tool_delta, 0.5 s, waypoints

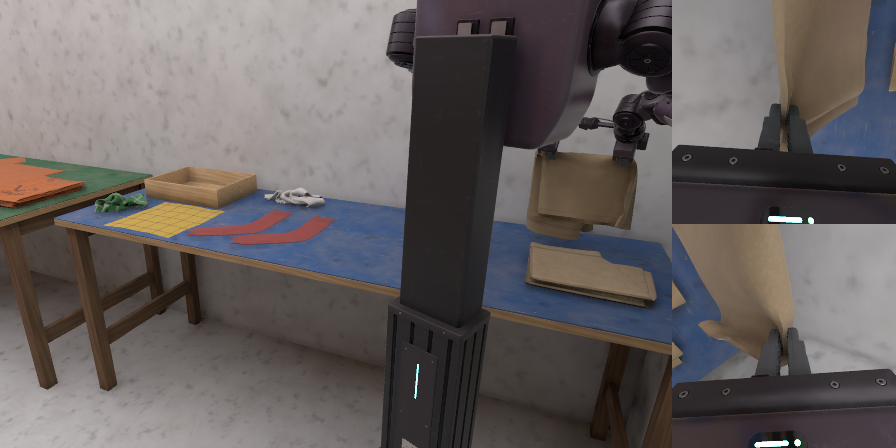R 812 273 1264, 42 71 57, 41 -71 57, 7. L 652 273 1358, 41 71 57, -41 70 -58, 7. Base. Camera 576, 0 35 94, 100 0 0

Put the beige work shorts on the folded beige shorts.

R487512519500513487499 L513501505501487488498 B500500500
